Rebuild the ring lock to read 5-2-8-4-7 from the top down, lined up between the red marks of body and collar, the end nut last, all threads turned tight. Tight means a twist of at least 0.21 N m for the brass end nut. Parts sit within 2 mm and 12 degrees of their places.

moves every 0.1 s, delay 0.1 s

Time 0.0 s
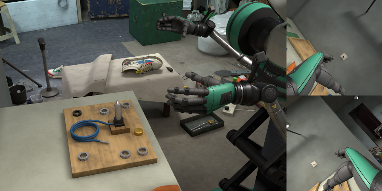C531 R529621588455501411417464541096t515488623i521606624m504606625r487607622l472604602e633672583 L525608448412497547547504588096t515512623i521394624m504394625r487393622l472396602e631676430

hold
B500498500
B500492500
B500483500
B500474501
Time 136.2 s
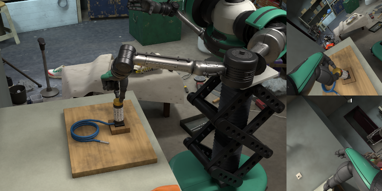C531 R496621661456501410416464541096t515488623i521606624m504606625r487607622l472604602e600671656 L479654508500600499534499406007t517467623i515436625m506455562r490457556l478459551e567610477

Lt499499500i501503499
L501502500t499500500i500501500m500500501r500500501
Lt499501500i501500500m500500503r500501502l501500502
Lt499502500i500499500m500500502
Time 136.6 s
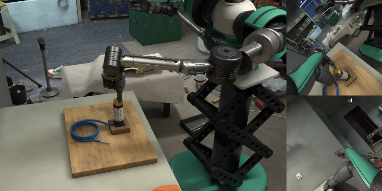C531 R496621661456501410416464541096t515488623i521606624m504606625r487607622l472604602e600671656 L479654508500600500508500400008t516468624i516437625m506455563r490457556l478459551e560611482

L499503500500494499500t500504500i500498500m500500502r500500502l501501502
L499504501500485499500t499507501i499494501m500500502r500500503l500502503
L499504500499470499500t499510501i499491501m500500506r500501503l500501503
L500504500499456500500t499509501i499492500m500501504r500503504l501502503e536496471
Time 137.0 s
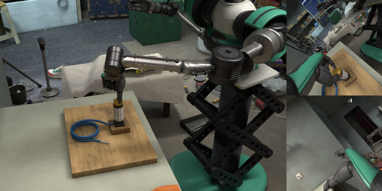C531 R496621661456501410416464541096t515488623i521606624m504606625r487607622l472604602e600671656 L479655508500600500517500401013t515472624i516434625m506455565r490458559l479460554e562611481

L500502500500449500500t500506500m500500503r500502504l501502503e539490472
L500500500501447501500t500502500m500500502l500501502
L500500501501449501500m500500505r500500502
L500500501500451501500l500499501
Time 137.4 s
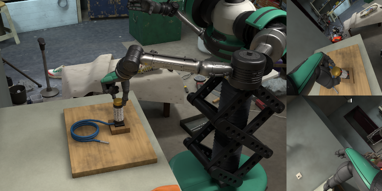C531 R496621661456501410416464541096t515488623i521606624m504606625r487607622l472604602e600672656 L479656508501600499573498432025t515481624i515426625m506456570r490460564l479462558e575608471

L499500500500452500500m500500502r500499502e508478498
L499500500500453500500e498488502
L499500500500452500500l500500501
L499502500499449500500
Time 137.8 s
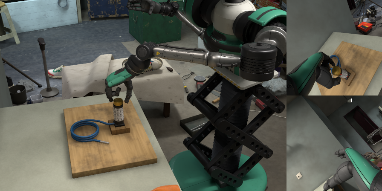C531 R496621661456501410416464541096t515488623i521606624m504606625r487607622l472604602e600672656 L479656508501600500600499492025t515481624i515426625m506456574r490460566l479461559e579602469

L499500499499447500500
L500500500499446500500
L500500499499445499500
L500501500499445499500e461492534
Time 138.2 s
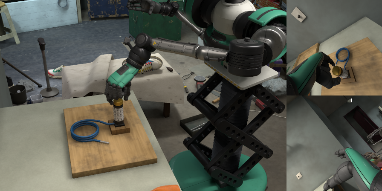C531 R496621661456501410416464541096t515488623i521606624m504606625r487607622l472604602e600672656 L478656508500600501580500560025t515481624i515426625m506456574r490460566l478461560e570601474

L500501500499445498500
L500499500498445499500
L501502501499445498500e466502542
L501501501499445498500e470497545
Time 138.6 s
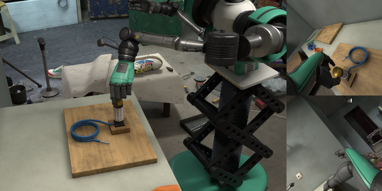C531 R496621661456501410416464541096t515488623i521606624m504606625r487607622l472604602e600671656 L478656507499600500517500599025t515481624i515426625m506456574r490460566l478461560e556600488

L500499500499445499500e473501546
L501500501500446499500e476504547
L502501501500451499500e479503548
L500499501500469500500
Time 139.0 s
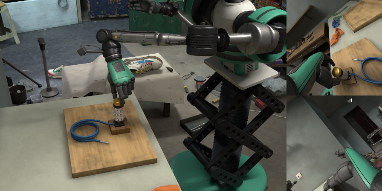C531 R496621661456501410416464541096t515488623i521606624m504606625r487607622l472604602e600671656 L478657507500600500444500583025t515481624i515426625m506456574r490460566l478461560e545600506

hold
hold
hold
hold
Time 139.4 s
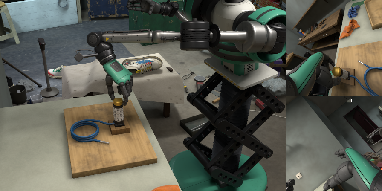C531 R496621661456501410416464541096t515488623i521606624m504606625r487607622l472604602e600672656 L478657508500600500424500564025t515481624i515426625m506456574r490460566l478461560e542601514

L500499500
hold
L500498500
hold
hold
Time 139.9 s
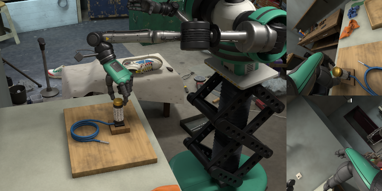C531 R496621661456501410416464541096t515488623i521606624m504606625r487607622l472604602e600672656 L478657507500600500424500565025t515481624i515426625m506456574r490460566l478461560e542601514

hold
L501501500t500497500i500503500
L501501500499501500500t500495500i500504500
L501500499499502501500i500504500
L500499500500503501500t500501500i500504500
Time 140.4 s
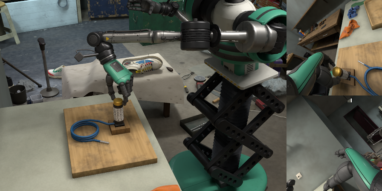C531 R496621661456501410416464541096t515488623i521606624m504606625r487607622l472604602e600672656 L479657507500600500424500565022t515479624i515428625m506456574r490460566l478461560e542601513

L500500500500504500500t500501500i500504500
L501500500500506499500i500504500
L501500500500513500500t501494499i501504499r500500499
L500499499500522500500t502478495i503518495m500500498r500500497l501499498
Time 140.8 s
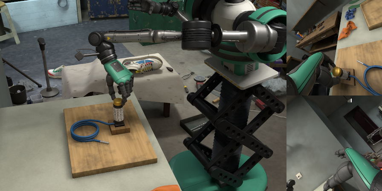C531 R496621661456501410416464541096t515488623i521606624m504606625r487607622l472604602e600672656 L479657507500600499428501569020t515479625i515432625m506456574r490460566l478461560e542600512

L500499499500537500500t504464487i505531487m500500497e514479475
L500499499500550500500t504462485i506535484m500500497r500500497l501499497
L500498499501557500500t505461484i506536483m500500497r500500497
L500498499501558500500t506460482i506537481m500500497r500500497l500500498
